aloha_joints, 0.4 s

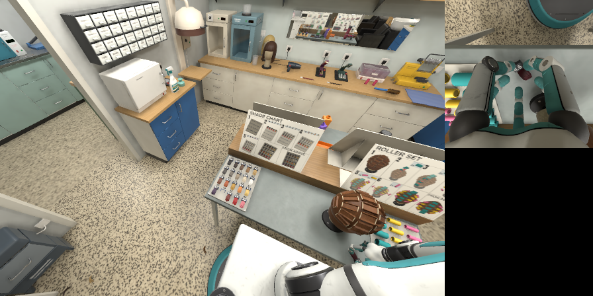R joints 53 42 118 0 20 -88, 326 -351 43, 0 0 -100, 81 58 0, 54, tips 0 -24 147, 25 -8 146, 24 33 147, -24 33 147, -25 -8 147. Torso joints 762. Base. Head 25 50. Camera 11 217 904, 58 27 -77, 42 -91 0
[0.922, 0.741, 2.057, -0.004, 0.345, -1.541, 0.34, 0.000, -0.024, 0.147, 0.025, -0.008, 0.146, 0.024, 0.033, 0.147, -0.024, 0.033, 0.147, -0.025, -0.008, 0.147, 0.762, 0.000, 0.000, 0.000, 0.438, 0.873]

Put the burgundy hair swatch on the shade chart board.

[0.920, 0.772, 2.046, -0.004, 0.326, -1.539, 0.34, 0.000, -0.024, 0.147, 0.026, -0.008, 0.146, 0.024, 0.032, 0.147, -0.024, 0.033, 0.147, -0.025, -0.008, 0.146, 0.762, 0.000, 0.000, 0.000, 0.437, 0.873]
